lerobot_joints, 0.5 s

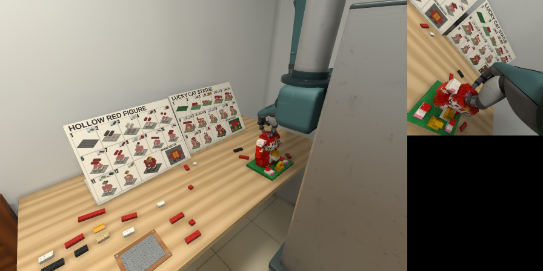R joints -67 53 132 -45 -19, 224 386 171, 21 -1 -98, 15 99 2, 11, tips 15 28 124, 16 65 125, 7 44 66. Torso joints 925. Base. Camera -429 40 533, 59 66 -47, 74 -68 -3
{"j1.pos": -66.5, "j2.pos": 53.0, "j3.pos": 132.2, "j4.pos": -44.7, "j5.pos": -18.9, "grip.pos": 12, "thumb_x.pos": 15.1, "thumb_y.pos": 28.5, "thumb_z.pos": 124.1, "index_x.pos": 15.7, "index_y.pos": 65.4, "index_z.pos": 125.3, "middle_x.pos": 6.7, "middle_y.pos": 43.7, "middle_z.pos": 65.9, "t1.pos": 924.7, "forward.pos": 0.0, "left.pos": 0.0, "turn_left.pos": 0.0}

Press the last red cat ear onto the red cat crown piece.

{"j1.pos": -67.0, "j2.pos": 47.9, "j3.pos": 134.6, "j4.pos": -42.0, "j5.pos": -19.0, "grip.pos": 41, "thumb_x.pos": 15.3, "thumb_y.pos": 9.9, "thumb_z.pos": 124.0, "index_x.pos": 15.1, "index_y.pos": 83.5, "index_z.pos": 125.2, "middle_x.pos": 6.7, "middle_y.pos": 44.2, "middle_z.pos": 71.2, "t1.pos": 924.8, "forward.pos": 0.0, "left.pos": 0.0, "turn_left.pos": 0.0}
